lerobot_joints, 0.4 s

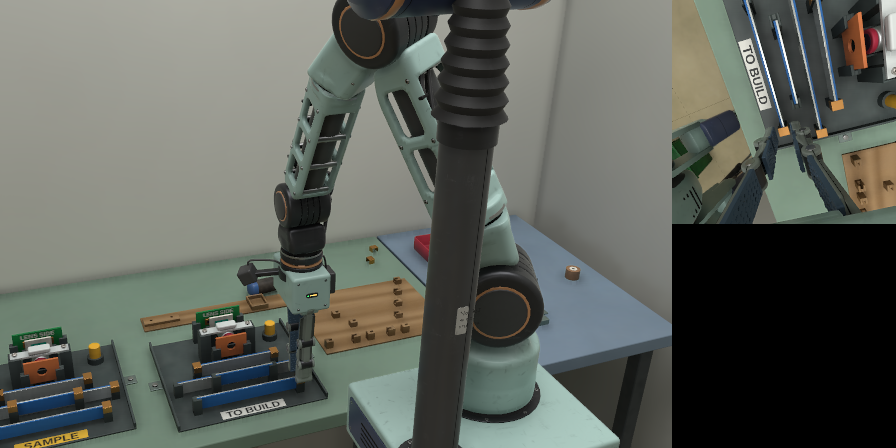R joints -63 21 -37 138 29 27 93, 303 157 55, -1 0 -100, 100 -1 -1, 22. Torso joints 382. Base. Camera -694 529 803, 83 -36 -43, -38 -92 3
{"j1.pos": -63.4, "j2.pos": 21.3, "j3.pos": -36.7, "j4.pos": 138.3, "j5.pos": 28.5, "j6.pos": 27.5, "j7.pos": 93.1, "grip.pos": 16, "t1.pos": 382.3, "forward.pos": 0.0, "left.pos": 0.0, "turn_left.pos": 0.0}

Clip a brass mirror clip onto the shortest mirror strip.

{"j1.pos": -58.7, "j2.pos": 23.3, "j3.pos": -40.2, "j4.pos": 130.3, "j5.pos": 27.0, "j6.pos": 34.7, "j7.pos": 87.0, "grip.pos": 20, "t1.pos": 383.0, "forward.pos": 0.1, "left.pos": 0.0, "turn_left.pos": 0.0}
